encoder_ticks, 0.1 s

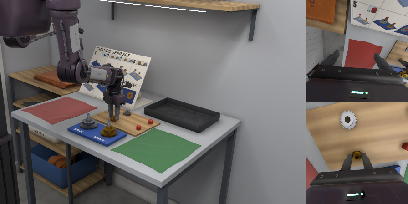R joints 4 0 -9 72 -1 -76 25, 456 -162 31, 0 0 -100, -25 -97 0, 32. L joints 30 -3 8 70 -34 -102 28, 590 212 230, 0 0 -100, 0 -100 0, 110. Torso joints 945. Base. Camera -752 -1012 674, 83 44 -36, 48 -87 5
2096,2044,1941,2865,2032,1186,2333,32,2394,2017,2144,2844,1657,891,2365,110,945,0,0,2048

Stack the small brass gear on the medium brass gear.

2097,2044,1941,2864,2032,1186,2333,12,2394,2017,2144,2844,1657,891,2365,110,945,0,0,2048
